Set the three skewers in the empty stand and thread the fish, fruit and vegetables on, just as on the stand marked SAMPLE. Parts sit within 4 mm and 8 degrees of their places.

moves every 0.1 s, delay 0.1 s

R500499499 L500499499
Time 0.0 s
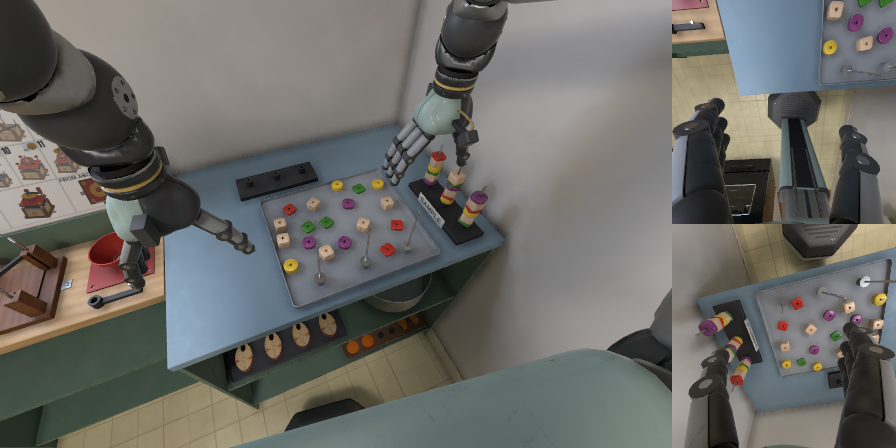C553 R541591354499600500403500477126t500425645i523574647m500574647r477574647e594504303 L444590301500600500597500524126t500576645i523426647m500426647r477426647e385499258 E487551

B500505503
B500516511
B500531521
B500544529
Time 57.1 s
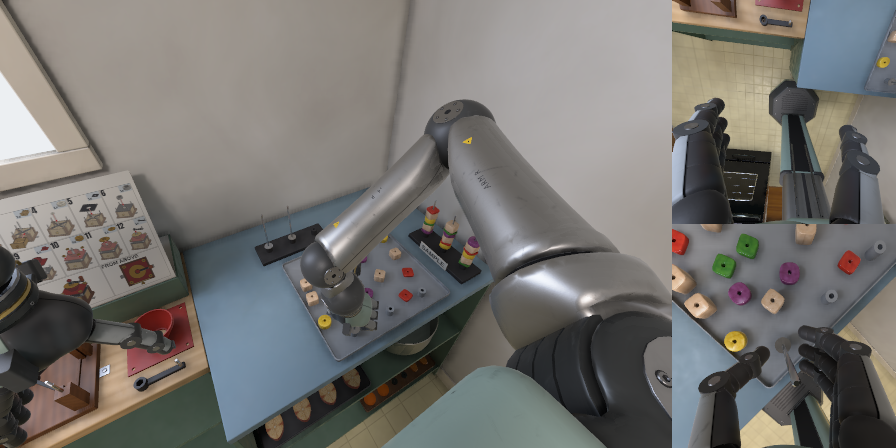C543 R508661339515592535598491482033t500474645i523525647m500525647r477525647e543549346 L423595279500600500585500553126t500576645i523426647m500426647r477426647e381503220 E468542

R501499498
hold
hold
Rt500509500m500494500
Rt500506502m500496501
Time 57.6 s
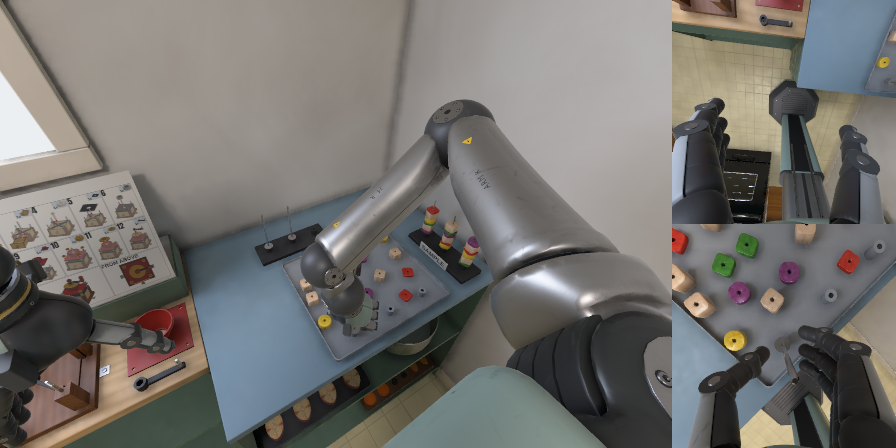C543 R508661339515592535598491482032t500474645i523525647m500524647r477525647e543549346 L423595279500600500585500553126t500576645i523426647m500426647r477426647e381503220 E468542

Rt500507502m500495501
Rt500508500m500495500
Rt500510499m500493499
Rm500493499
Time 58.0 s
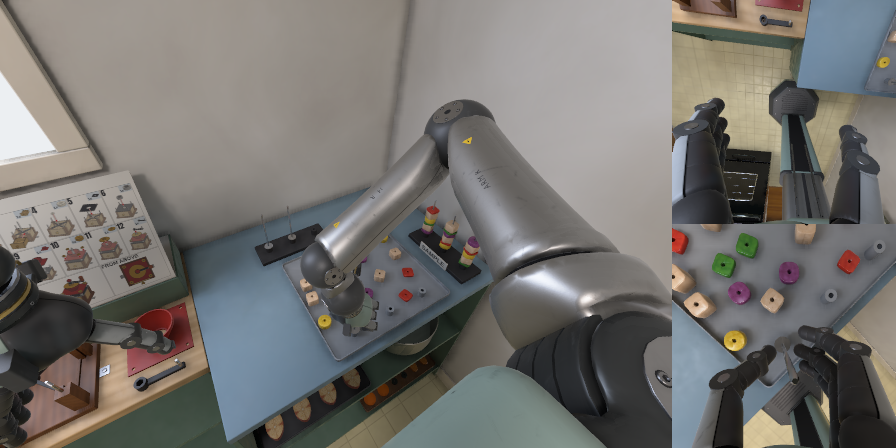C543 R508661339515592535598491482014t500485646i523525647m500517647r477525647e543549346 L423595279500600500585500553126t500576645i523426647m500426647r477426647e381503220 E468542

Rm500493499
R500500499m500493499
Rm500493499
Rt500501500m500495499
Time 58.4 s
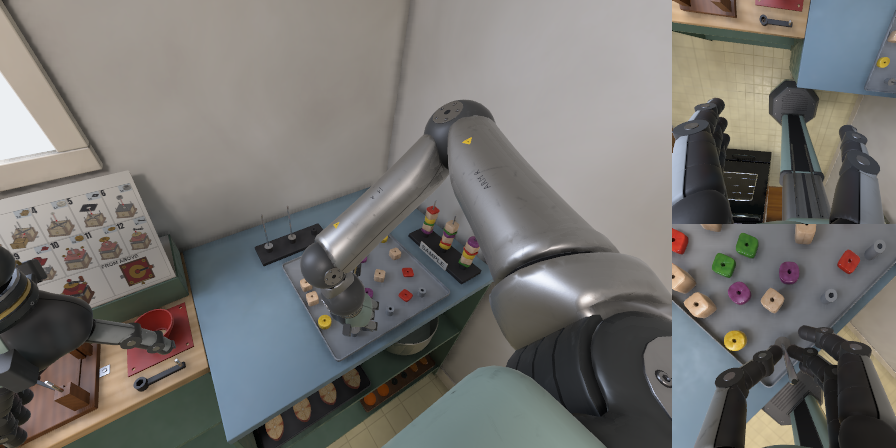C543 R508661339515592535598491482003t500489645i523525647m500510647r477525647e543549346 L423595279500600500585500553126t500576645i523426647m500426647r477426647e381503220 E468542

Rt500502500m500492498
Rt500503499m500491497
R500498499t500504498m500491496
R501492499t500506498m500491496
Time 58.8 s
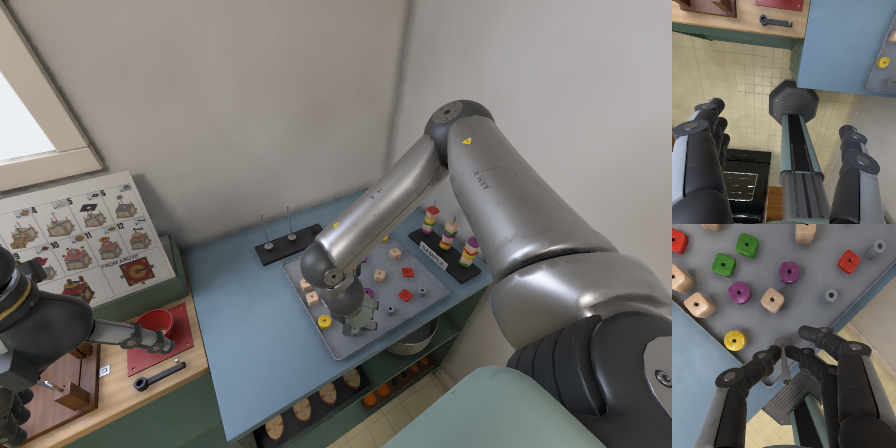C543 R508661339515592535598491482001t500489646i523525647m500507646r477525647e543549346 L423595279500600500585500553126t500576645i523426647m500426647r477426647e381503220 E468542

R500485500t500507497
R499477502t500509496
R498470507
R494472518500499500500e513479496
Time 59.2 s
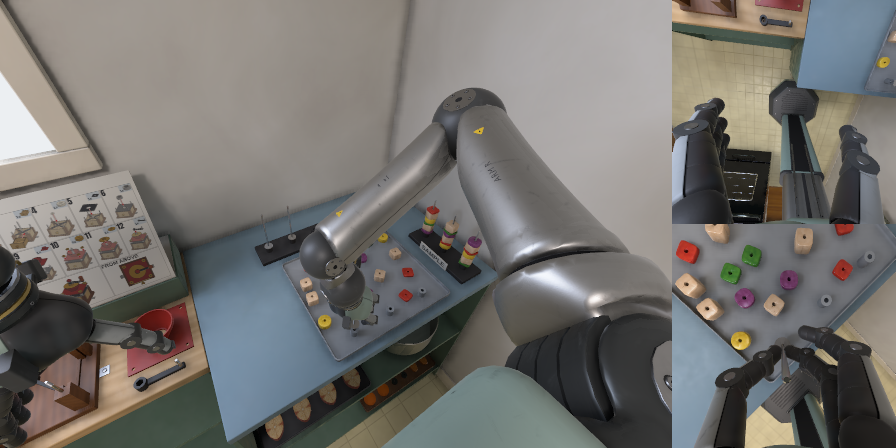C543 R508652340515592535598491482000t500490645i523525647m500508646r477525647e546542345 L423595279500600500585500553126t500576645i523426647m500426647r477426647e381503220 E468542

R490477530500497500500e514484496
R487485539500495500500e513491497
R486492544500493501500e511497498
R486498545500491501500
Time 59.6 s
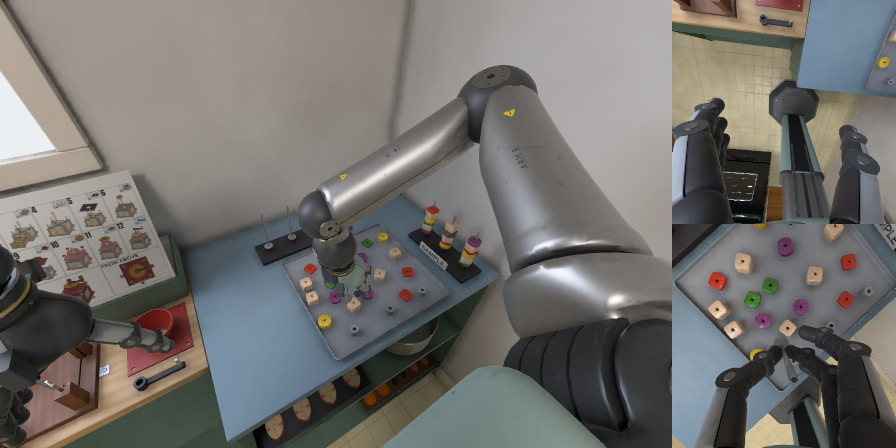C543 R502644357512593536599492490000t500490645i523525647m500508646r477525647e552537344 L423594279500600500585500553126t500576645i523426647m500426647r477426647e381503220 E468542

R486500545500490501500
R486501544501490501500
R486501545501489502500e504513502
R485501545500488502500e501516503
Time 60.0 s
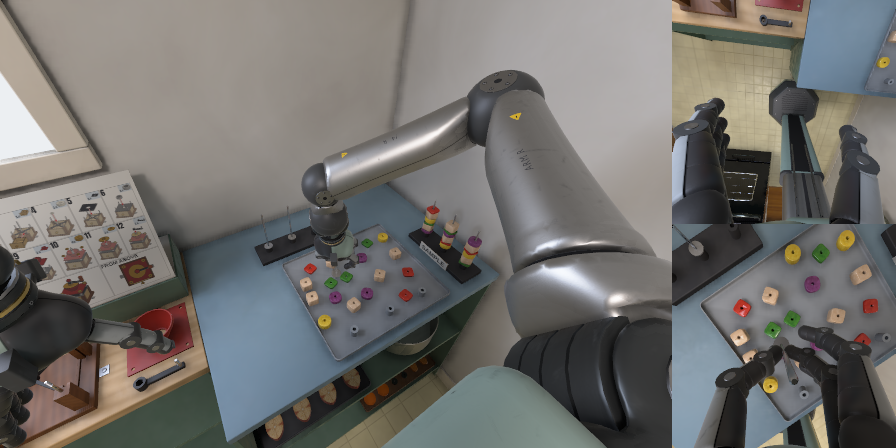C543 R495645377505593537600493505000t500490645i523525647m500508646r477525647e555540344 L423594279500600500585500553126t500576645i523426647m500426647r477426647e381503220 E468542

R486502545500488501500
R486502545501489501500e494515503
R486502544501489502500e492515503
R486502545500489502500
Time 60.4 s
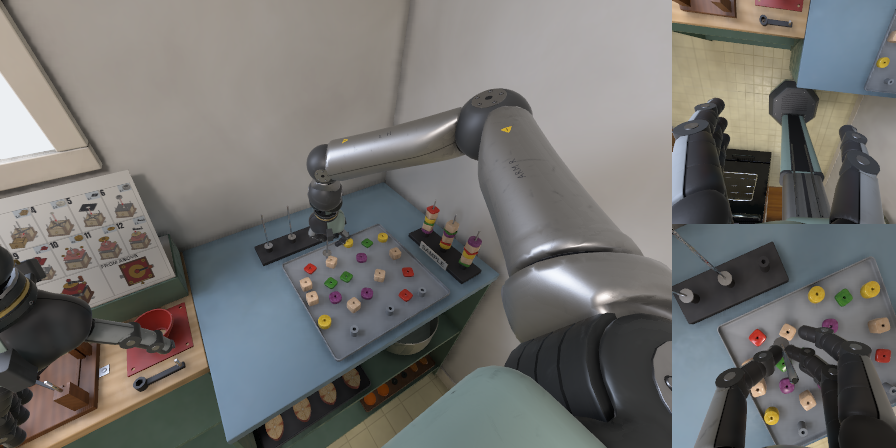C543 R489646398497593537597494522000t500490645i523525647m500508646r477525647e552546345 L423594279500600500585500553126t500576645i523426647m500426647r477426647e381503220 E468542

R485501544500490501500
R486501541501491501500
R487501537501493501500
R490500528501495501500
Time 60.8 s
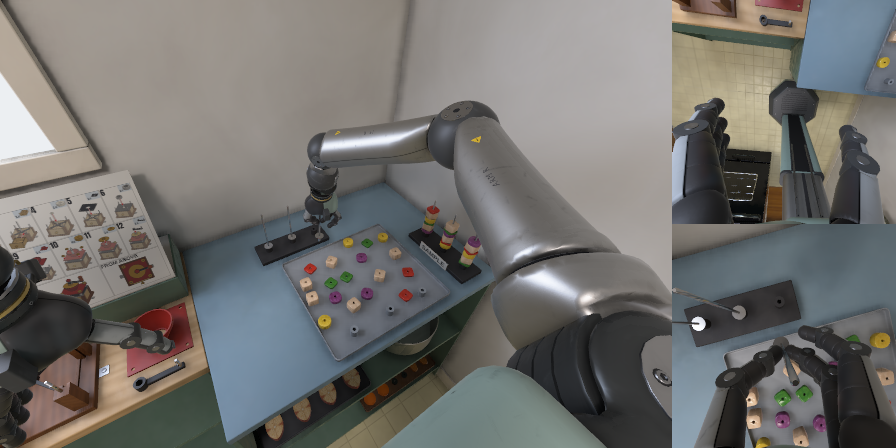C544 R483647415491593536594495534000t500490645i523525647m500508646r477525647e545549346 L423594279500600500585500553126t500576645i523426647m500426647r477426647e381503219 E468542

R493500520
R496499513501498500500
R497500508
R498499505
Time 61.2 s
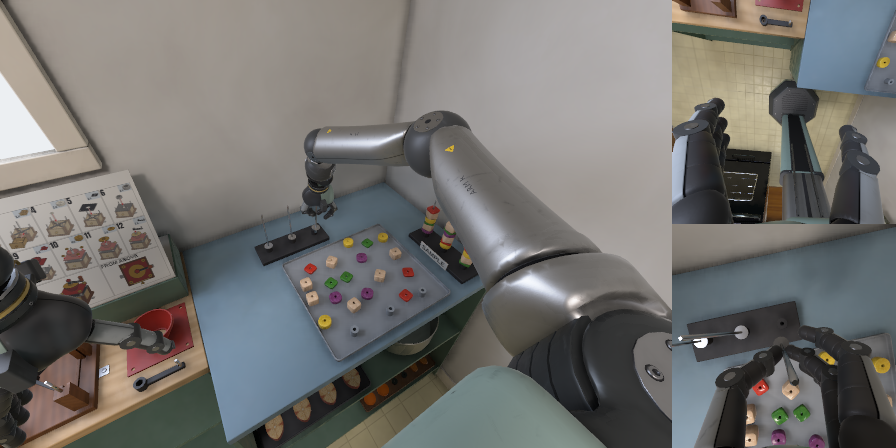C544 R480647424489593536592496539000t500490645i523525647m500508646r477525647e536553346 L424594279500600500585500553126t500576645i523426647m500426647r477426647e381503219 E468542

R499499503
hold
hold
hold
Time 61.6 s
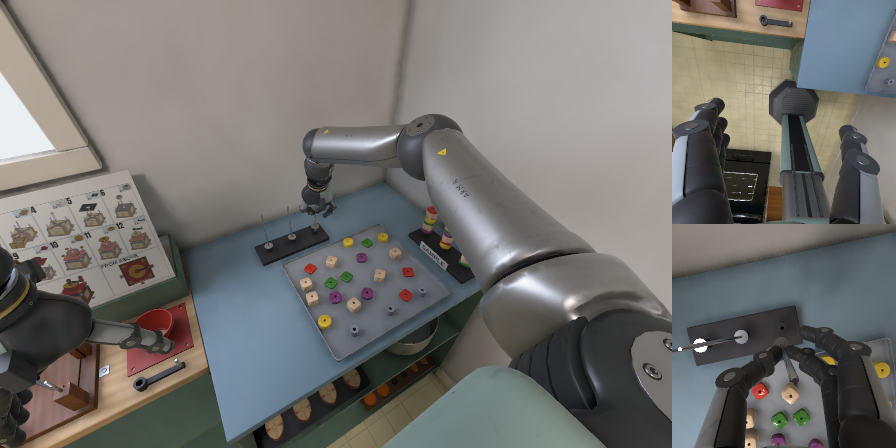C544 R480647425489593536592496539000t500490645i523525647m500508646r477525647e533554345 L423594279500600500585500553126t500576645i523426647m500426647r477426647e381503219 E468542

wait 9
R501498498
hold
hold
R500499498
hold
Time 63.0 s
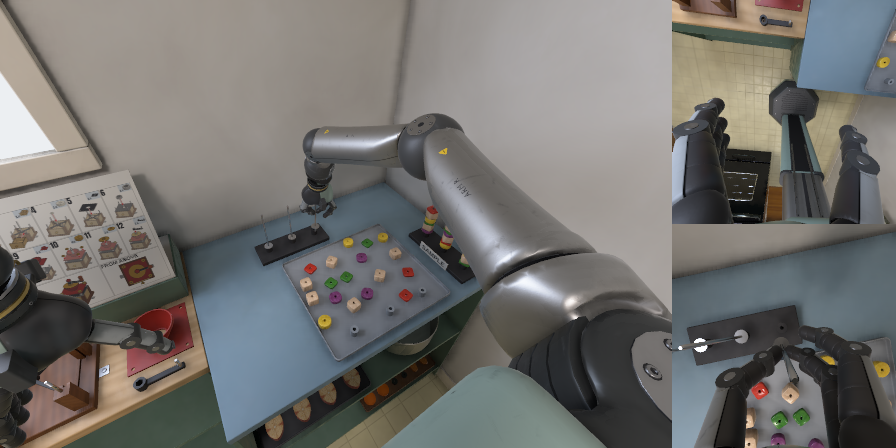C544 R480647425489593536592496539000t500490645i523525647m500508646r477525647e534554345 L423594279500600500585500553126t500576645i523426647m500426647r477426647e381503219 E468542

R500499499
R499498500
R499499503500500499500
R498500505500500498500
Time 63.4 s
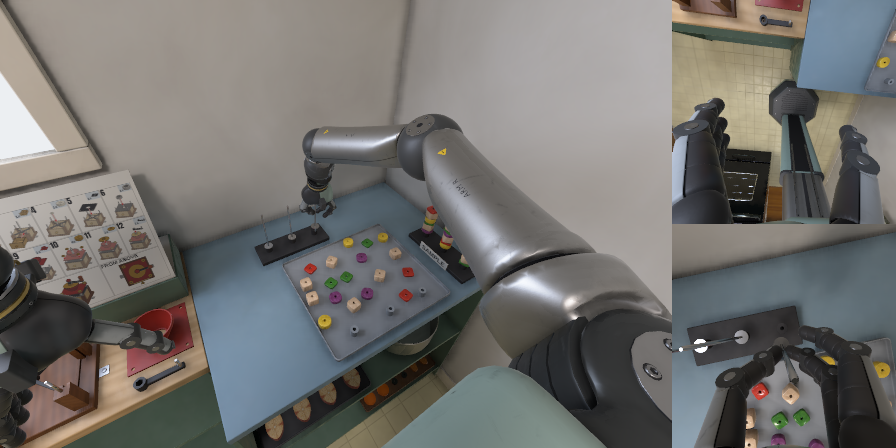C544 R479647426489593536592495539000t500490645i523525647m500508646r477525647e532554345 L423594279500600500585500553126t500576645i523426647m500426647r477426647e381503219 E468542

R497500507501500498500
R495499508501500498500
R496499508501500498500
R497500506501500498500
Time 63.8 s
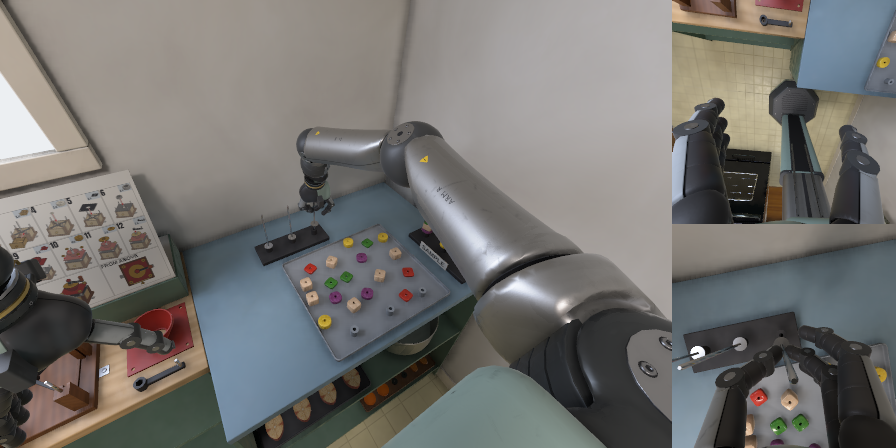C544 R477647430492593537592492539000t500490645i523525647m500508646r477525647e523558343 L423594279500600500585500553126t500576645i523426647m500426647r477426647e381503219 E468542

R499500503501500498500
R500500500
R501501499
R502502498
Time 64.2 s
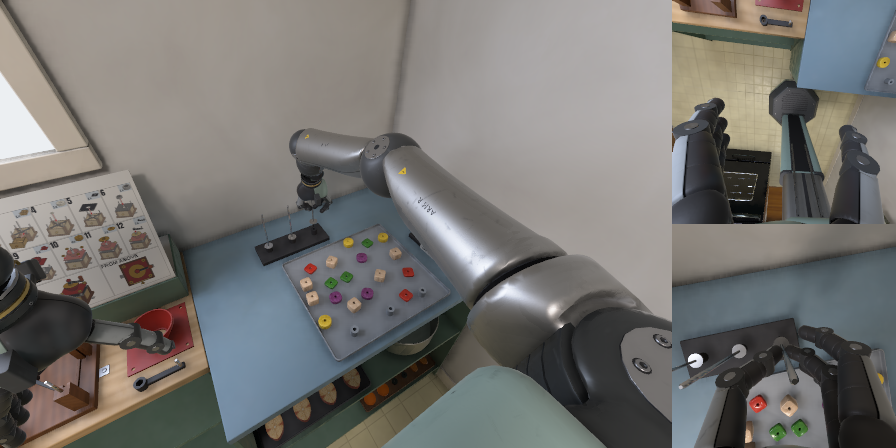C544 R477648432494593537592490539000t500490645i523525647m500508646r477525647e519560342 L424594279500600500585500553126t500576645i523426647m500426647r477426647e381503219 E468542

R501502497
R501501498
hold
hold
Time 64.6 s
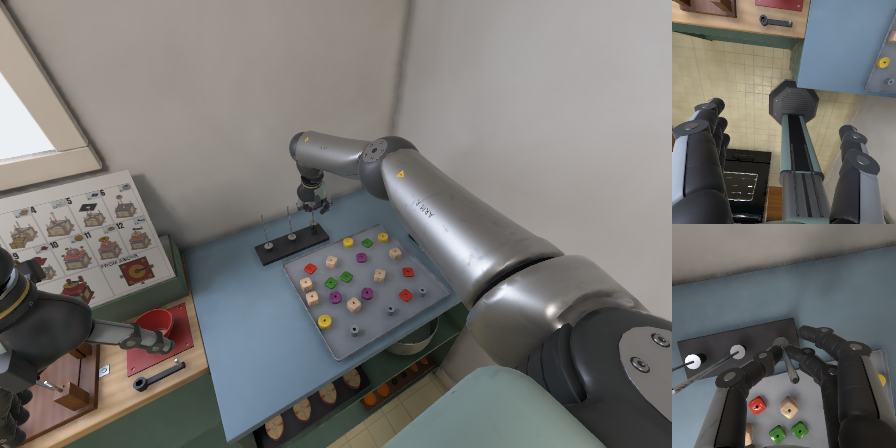C544 R477649432494593538592490539000t500490645i523525647m500508646r477525647e518561342 L424594279500600500585500553126t500576645i523426647m500426647r477426647e381503219 E468542

hold
hold
hold
R502498497
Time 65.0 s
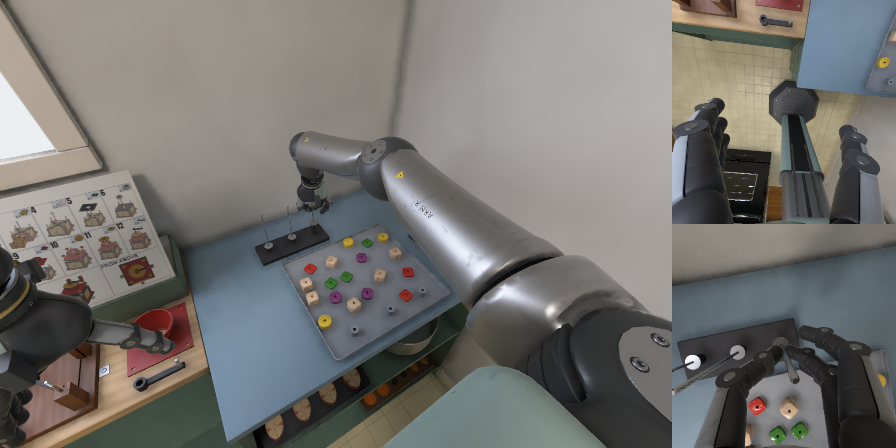C544 R477649432494592538592490539000t500490645i523525647m500508646r477525647e518561342 L424594279500600500585500553126t500576645i523426647m500426647r477426647e381503219 E468542

hold
hold
R501499497
hold
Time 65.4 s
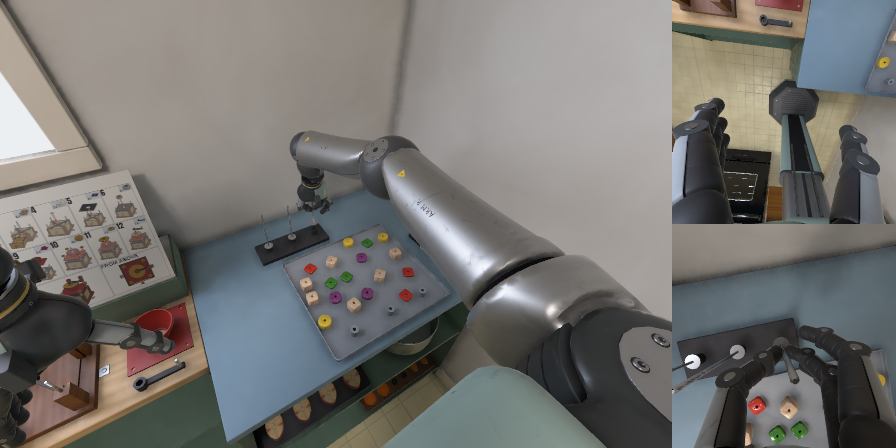C544 R477649432494592538592490539000t500490645i523525647m500508646r477525647e519561342 L424594279500600500585500553126t500576645i523426647m500426647r477426647e381503219 E468542

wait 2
R501500498
R501501498
R501502498
R501502498
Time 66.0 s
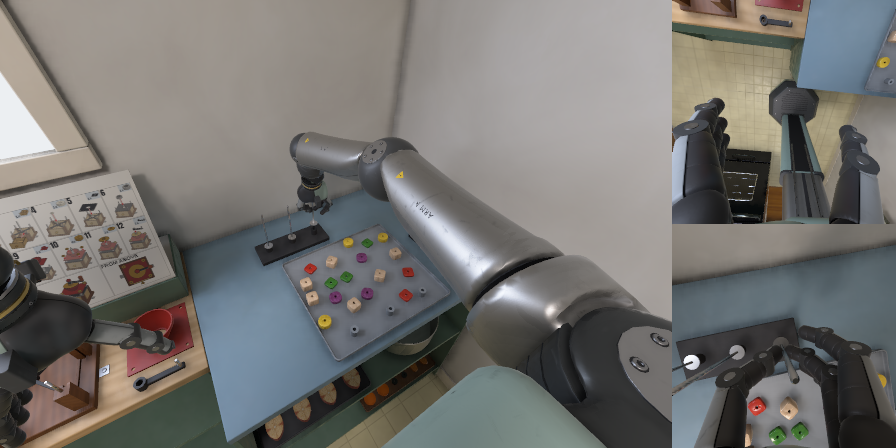C544 R477650432494592538592490539000t500490645i523525647m500508646r477525647e518561342 L424594279500600500585500553126t500576645i523426647m500426647r477426647e381503219 E468542

R501502497
R501503497
R502504497
hold
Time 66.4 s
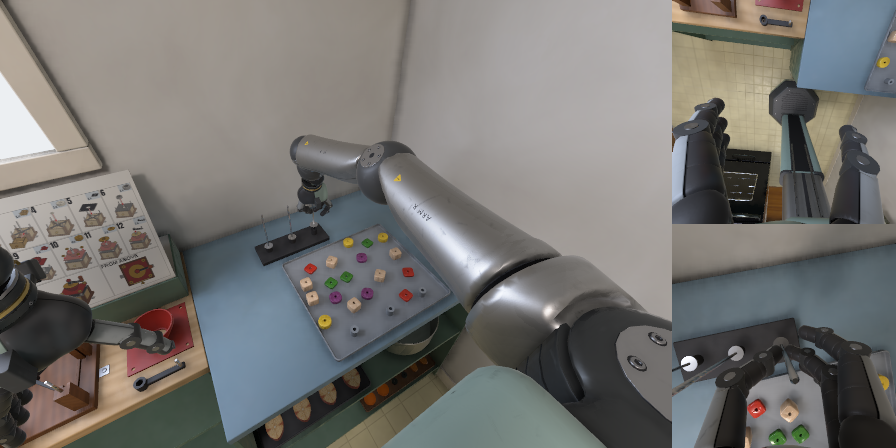C544 R477652432494593538592490539000t500490645i523525647m500508646r477525647e518563342 L424594279500600500585500553126t500576645i523426647m500426647r477426647e381503219 E468542

hold
hold
R501503497
R501508497
R501509497
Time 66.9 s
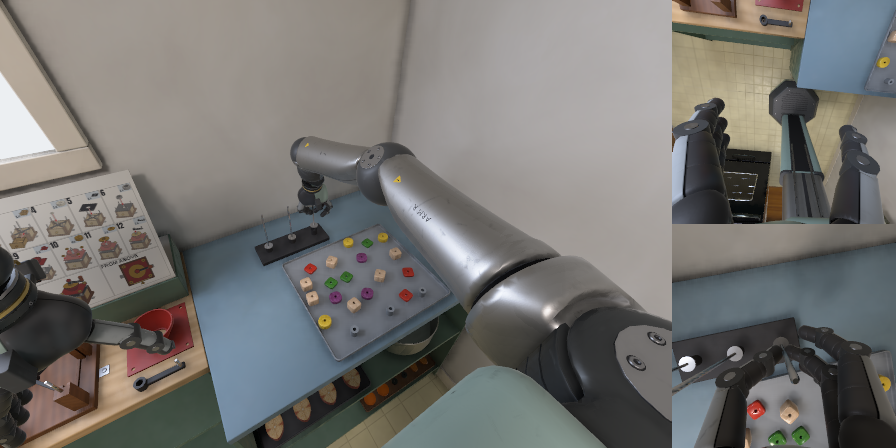C543 R477654432494593537592490539000t500490645i523525647m500508646r477525647e517565341 L424594279500600500585500553126t500576645i523426647m500426647r477426647e381503219 E468542

R502507498
hold
hold
hold
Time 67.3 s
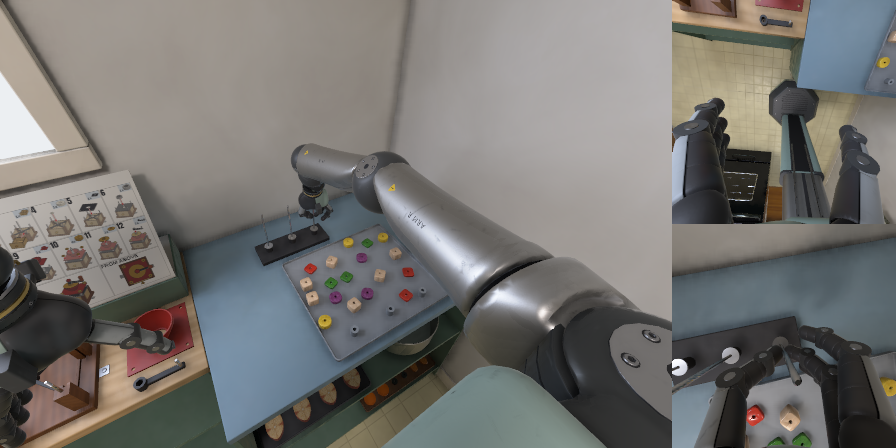C544 R477656432494592538592490539000t500490645i523525647m500508646r477525647e516566341 L424594279500600500585500553126t500576645i523426647m500426647r477426647e381503219 E468542

hold
Rt500492499m500504499r500496501
Rt500494498r500490497
R501499497t500494498m500504499r500490497
Rt500492499m500504499r500490497
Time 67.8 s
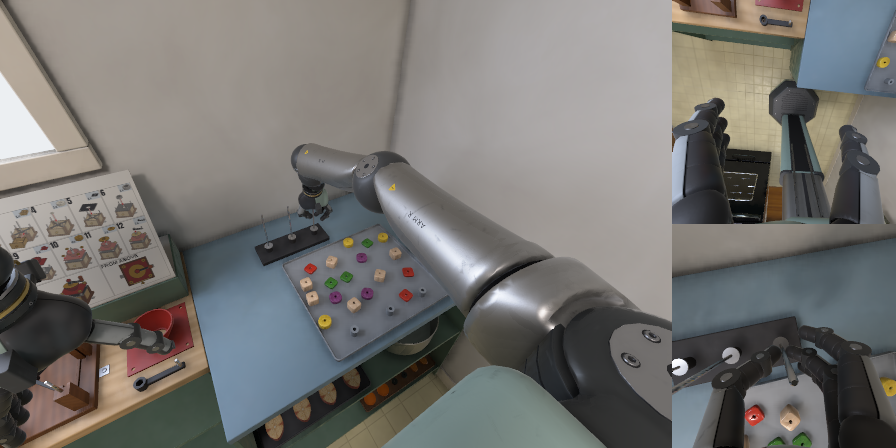C544 R477656432494592538592490539006t500486644i523525647m500510646r477521647e516566341 L424594279500600500585500553126t500576645i523426647m500426647r477426647e381503219 E468542

Rt500488501m500506500r500491496
Rt500487502m500507501r500491496
Rt500487502m500508501r500491496
Rm500508501r500491495
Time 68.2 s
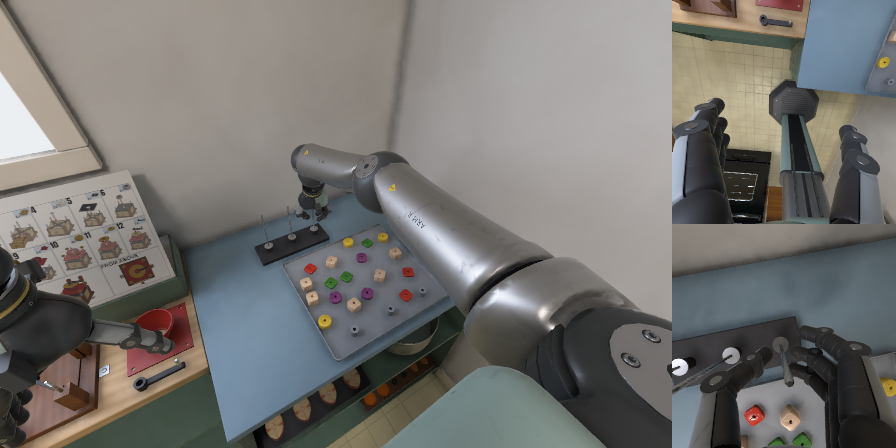C544 R477656432494592538592490539025t500474644i523525647m500517646r477508641e516567341 L424594279500600500585500553126t500576645i523426647m500426647r477426647e381503219 E468542

Rm500506501r500491495
Rr500492495
Rr500492495
Rr500492494
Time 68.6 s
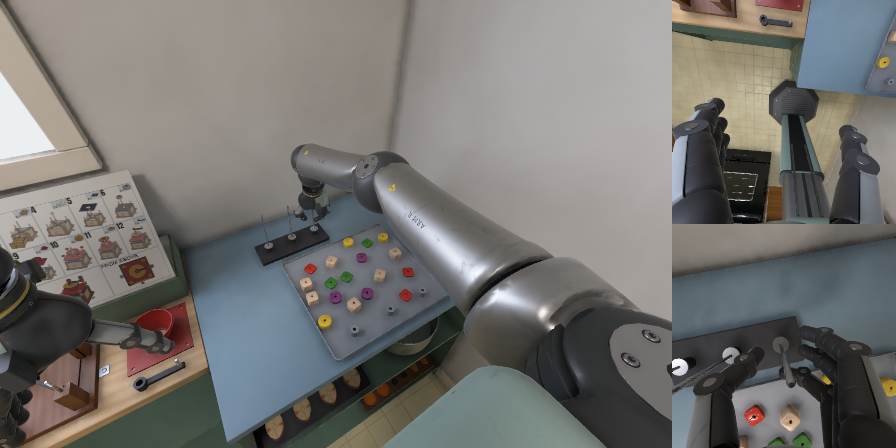C544 R477656432494592538592490539038t500468645i523525647m500524647r477499636e516567341 L424594279500600500585500553126t500576645i523426647m500426647r477426647e381503219 E468542

R502498497r500486489
R504495492r500488489
R506492487r500491490
R511492485r500496493
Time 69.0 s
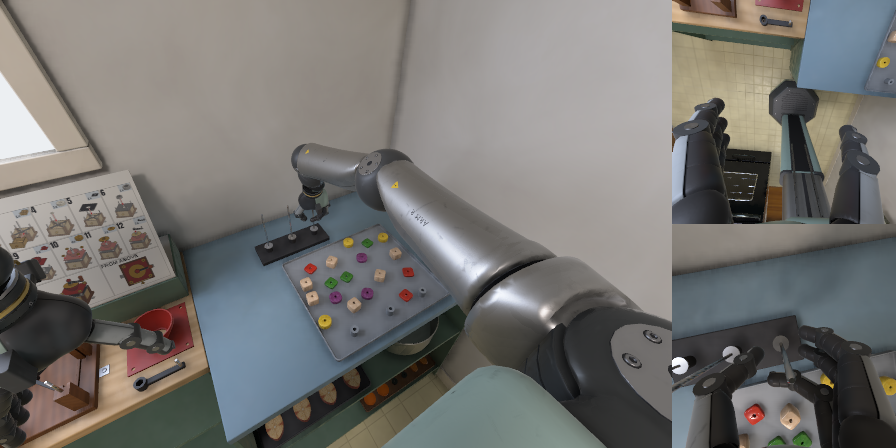C544 R478655430494592538592490538039t500467645i523525647m500524647r477484624e522562343 L424594279501600500585500553126t500576645i523426647m500426647r477426647e381503219 E468542

R517494484500502501500r500498494
R526497484499508503500r500499494
R534502484499512505500r500499494
R535504486499515506500r500499494
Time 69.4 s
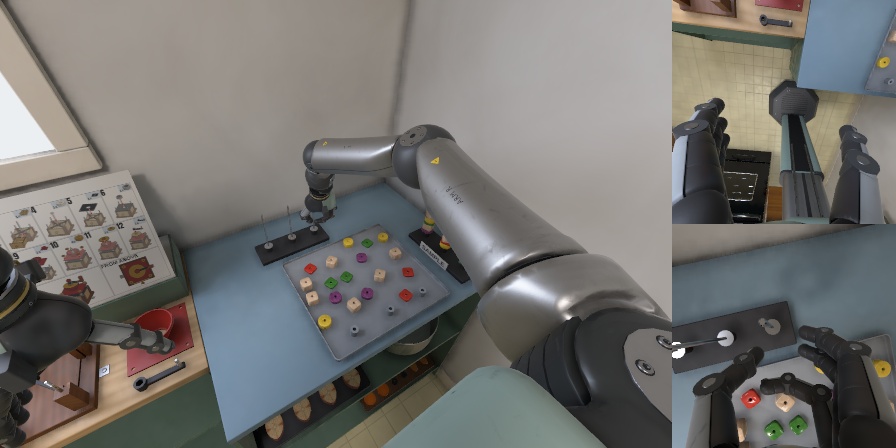C543 R485654425495592538594492533039t500467645i523525647m500524647r477481617e534557346 L424594279500600500585500553126t500576645i523426647m500426647r477426647e381503219 E468542

R533505488499516506500r500499495
R531505489499517506500
R529505490498516506500
R529505491498516506500
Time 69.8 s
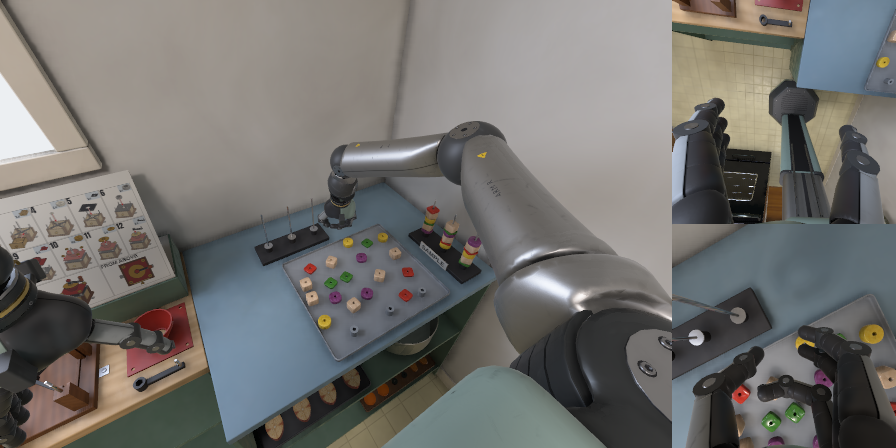C544 R499657420495592538599501510039t500467645i523525647m500524647r477480610e552557346 L423594279500600500585500553126t500576645i523426647m500426647r477426647e380503219 E468542

R530506491499517506500
R530507490499517507500
R532507490499516506500
R530508492500514505500
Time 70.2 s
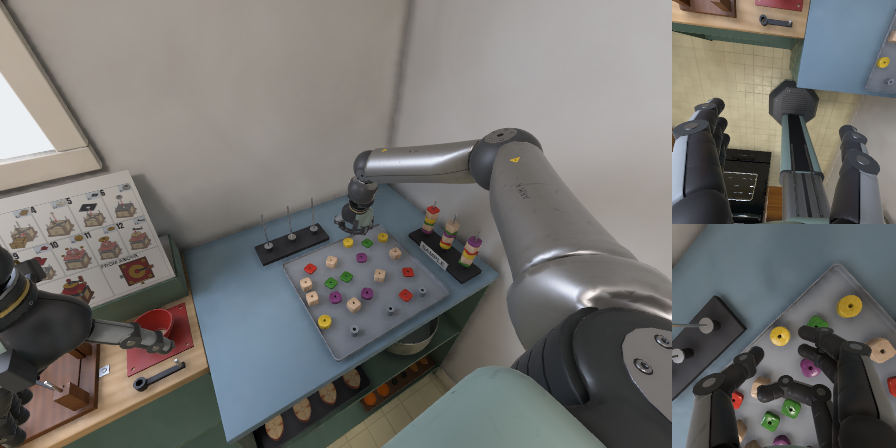C544 R514661416495593537597512481039t500467645i523525647m500524647r477480610e568559343 L423594279500600500585500553126t500576645i523426647m500426647r477426647e381503219 E468542

R527509493500511504500
R519507494499506503500
R512506496499503501500
R505505497
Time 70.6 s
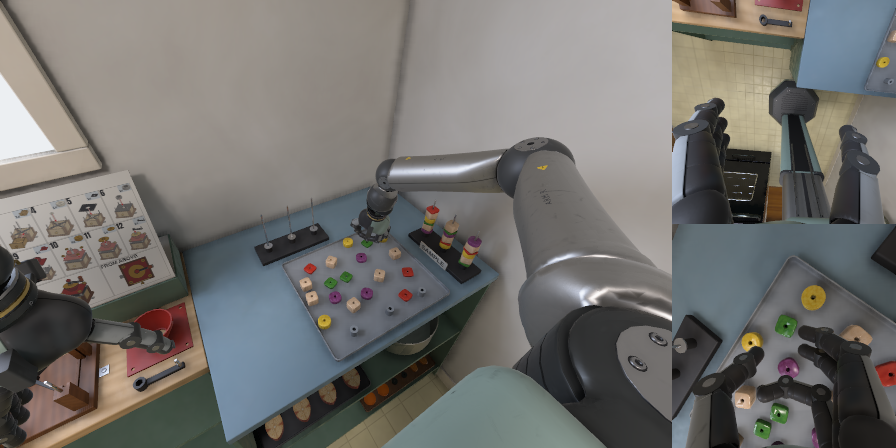C543 R524665414495593537593518468039t500467645i523525647m500524647r477480610e575561341 L423594279500600500585500553126t500576645i523426647m500426647r477426647e380503220 E468542

R501504498
hold
hold
hold
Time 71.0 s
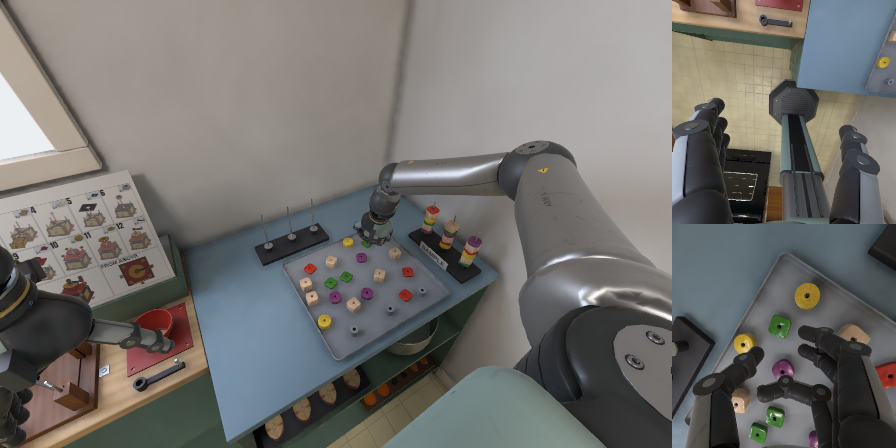C543 R525666413496593537593517467039t500467645i523525647m500524647r477480610e575562341 L423594279500600500585500553126t500576645i523426647m500426647r477426647e380503220 E468542

hold
hold
R499499500
hold
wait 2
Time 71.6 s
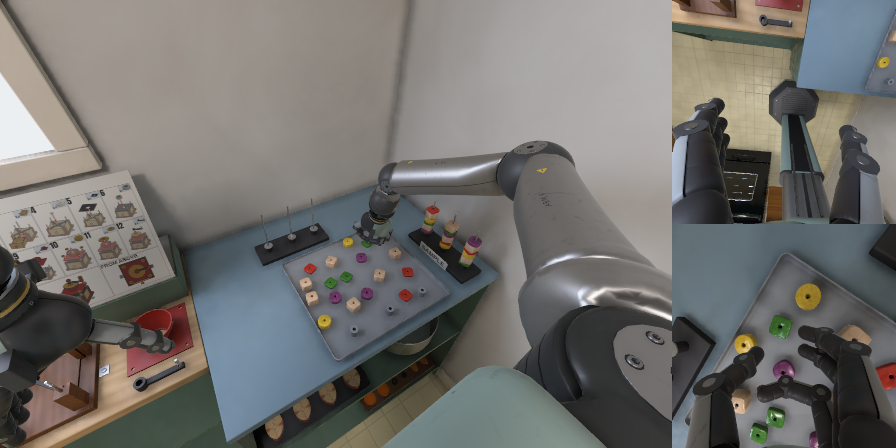C544 R525667414496593537593517467039t500467645i523525647m500524647r477480610e575562341 L423594279500600500585500553126t500576645i523426647m500426647r477426647e381503220 E468542

R497498499501507500500
R494498500501514500500
R492499500500517500500
R493499500500517500500
